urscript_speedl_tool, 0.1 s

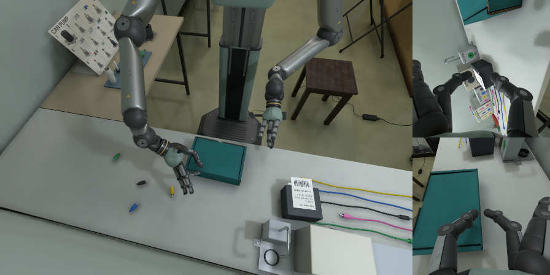R -62 735 306, 74 64 -23, -27 -4 -96, 9, tips 0 -14 145, 23 101 130, 0 13 146, -23 99 132. L 229 732 405, -13 41 -90, 39 86 34, 34, tips 0 26 145, 23 -102 129, 0 -25 146, -23 -103 129. Base. Camera 837, -4 86 52, 100 4 0

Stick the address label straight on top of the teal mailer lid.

speedl(in_tool([0.028, -0.036, -0.069, 0.28, 0.29, -0.61]), a=5) # right
rq_move(236) # right
set_thumb([0.000, 0.000, 0.000]) # right
set_index([0.000, 0.000, 0.000]) # right
set_middle([0.000, 0.000, 0.000]) # right
set_ring([0.000, 0.000, 0.000]) # right
speedl(in_tool([-0.205, 0.027, 0.091, 0.43, -0.15, -0.50]), a=5) # left
rq_move(186) # left
set_thumb([0.000, 0.000, 0.000]) # left
set_index([0.000, 0.000, 0.000]) # left
set_middle([0.000, 0.000, 0.000]) # left
set_ring([0.000, 0.000, 0.000]) # left
set_base([0.000, 0.000, 0.00])
